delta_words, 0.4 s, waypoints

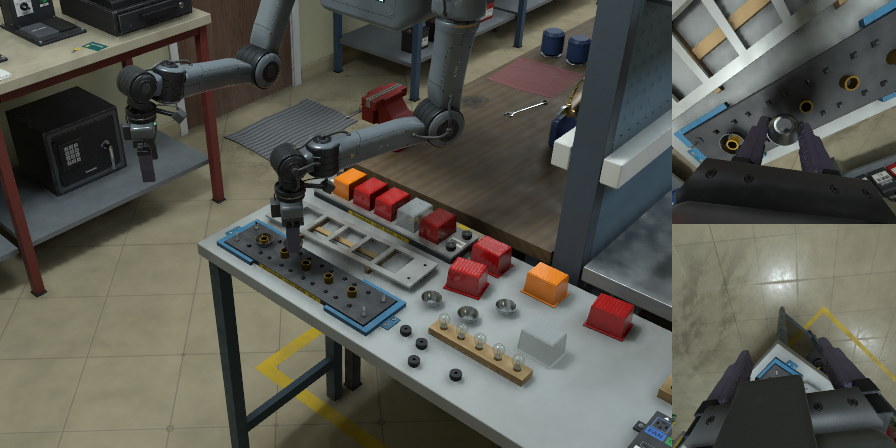R -448 946 1642, 0 100 0, -13 0 99, 94. L -111 1078 1515, 0 100 0, 11 -1 -99, 44. Base. Camera 1154, -1 56 83, 100 1 0

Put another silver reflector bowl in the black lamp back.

R right 0 L left 23 down 14 away 22 tipaway 0 close 2
